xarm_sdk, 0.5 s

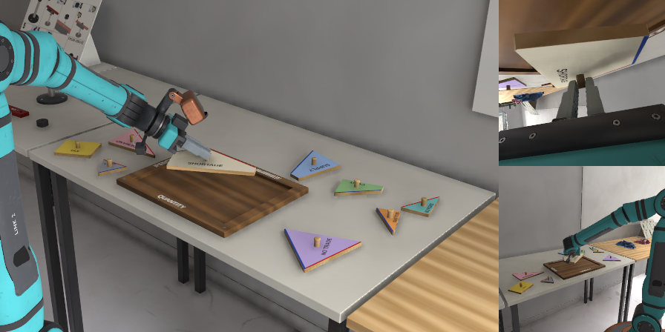R 594 231 94, 74 -35 -57, 43 90 0, 13. Base. Camera -124 -1105 776, 48 76 -43, 85 -53 1
arm.set_servo_cartesian([594.1, 230.7, 93.9, 179.5, 55.3, 154.2])
arm.set_gripper_position(98)
base.move(0.0, 0.0, 0.0)

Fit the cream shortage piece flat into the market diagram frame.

arm.set_servo_cartesian([557.0, 186.5, 89.0, 180.1, 55.1, 131.1])
arm.set_gripper_position(0)
base.move(-0.1, 0.0, 0.0)
